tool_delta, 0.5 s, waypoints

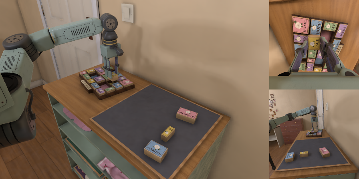R -113 408 808, 0 100 -1, -74 0 -67, 37. Base. Camera 494, 0 53 84, 100 0 0

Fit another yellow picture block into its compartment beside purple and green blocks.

R487499511500499516490 B500500500
